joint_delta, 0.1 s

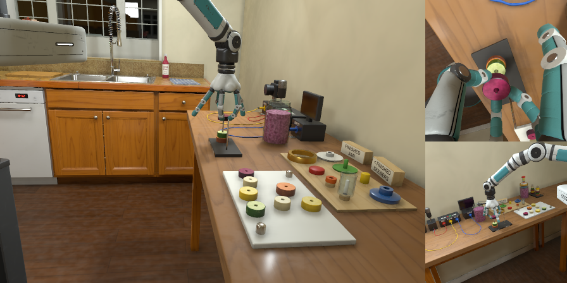R joints -58 70 55 0 55 114, 428 597 109, 0 0 -100, 56 -83 0, 34, tips 0 -24 146, 89 -29 145, 15 21 146, -14 21 145, -100 -33 140. Torso joints 889. Camera 624 -451 341, -21 93 -30, 97 23 5

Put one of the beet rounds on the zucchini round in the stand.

R500546469500487501485t500533477i500500500m481473479r518475481l500500500
